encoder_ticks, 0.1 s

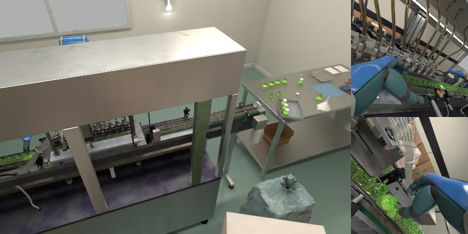R joints 35 65 -20 95 42 -71 19, 656 -435 1049, 11 -31 -94, 99 3 11, 48, tips 15 15 124, 21 78 125, 4 78 125. L joints 31 55 -38 133 28 -40 116, 507 5 1104, 11 -93 -34, -99 -12 1, 76, tips 15 -1 125, 21 -92 126, 4 -92 125. Torso joints 654. Base. Camera 2046 169 2236, -73 25 -63, 32 95 0
2450,2793,1816,3133,2524,1238,2261,48,15,15,124,21,78,125,4,78,125,2399,2668,1613,3563,2369,1596,3367,76,15,-1,125,21,-92,126,4,-92,125,654,0,0,2048

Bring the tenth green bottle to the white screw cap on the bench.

2456,2789,1814,3127,2527,1234,2258,48,15,15,124,21,78,125,4,78,125,2400,2665,1609,3559,2365,1602,3361,76,15,-1,125,21,-92,126,4,-92,125,654,0,0,2048
